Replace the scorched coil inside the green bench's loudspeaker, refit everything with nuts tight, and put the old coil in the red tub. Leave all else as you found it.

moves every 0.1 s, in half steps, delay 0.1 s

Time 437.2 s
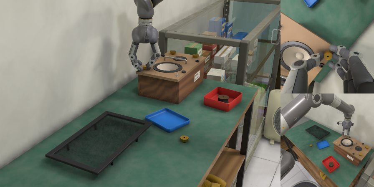C524 R503633627496600500400496509024t500478675i530515676m500525679r470516676e578520576

R497500499502606499500
R498500501500606500500
R498500501500606500500
R498500501500606500500
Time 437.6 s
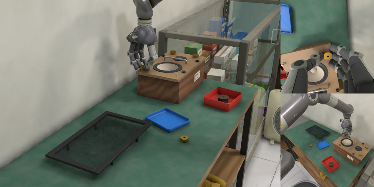C524 R503633627498600503438496578024t500478675i530515676m500525679r470516676e574521569

R498500501500606500500
R498500501500606500500
R499500503500606500500
R499500503500606500500
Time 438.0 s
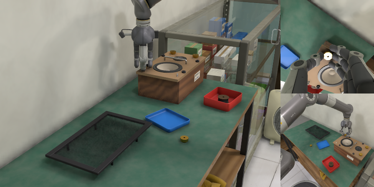C524 R503633626500600503514497599024t500478676i530515676m500525679r470516676e569524563

R499500503500606500500
R499500503500606500500
R501500502500606500500
R502500504500608500500
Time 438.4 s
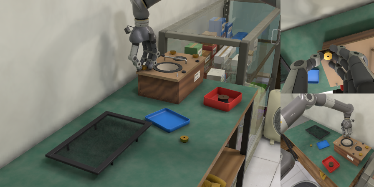C524 R502633627502600502581497559024t500478676i530515676m500525679r470516676e565529559

R502500504500606500500
R504500503499606498500t500509497m500490497r500499500
R504500503499606498500
R504500503500606500500
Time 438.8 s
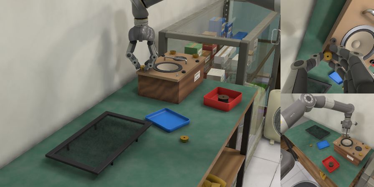C524 R502633627503600499598497481024t500477676i530515676m500524679r470516676e562534557

R503500501500574500500i500499500
R502500499500530500500
R502500499
R502500499500500500500
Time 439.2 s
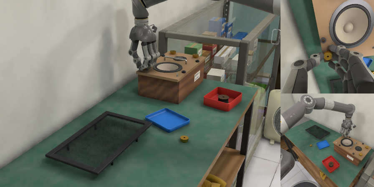C524 R502633628502600498575497433024t500478676i530515676m500525679r470515676e561537556

Rm500491497
R502498499t500504499m500496499
Rt500499500m500501500
R502492499500488500500t500498500i500502500m500502500r500502500
R502486499500472500500t500497500i500504500m500503500r500504500
R500488500500444500500t500497500i500505500m500504500r500505500
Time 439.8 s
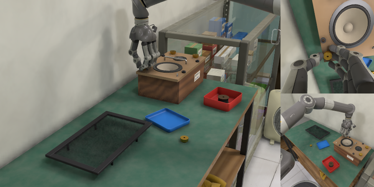C524 R502633627503600498577497436027t500476676i530515676m500526679r470515676e561537556

R499494498500412500500t500496500i500508501m500503500r500508501
R499500498500396500500i500508502m500500499r500507502
R501500497500392500500t500497500i500507502r500506502
R501498497500390500500r500504501
